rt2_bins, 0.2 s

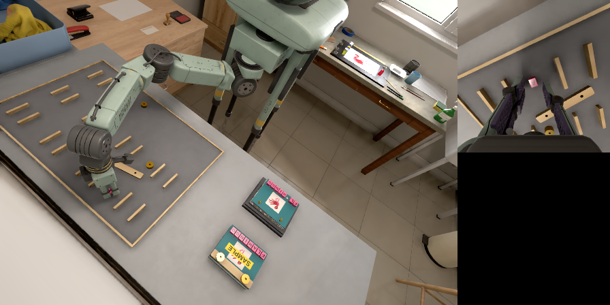R 857 -59 828, 0 0 -100, -41 -91 0, 34. Base. Camera 990 278 1554, -58 -14 -80, -56 79 26

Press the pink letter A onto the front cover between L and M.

0 128 127 130 128 128 66 177 128 128 128
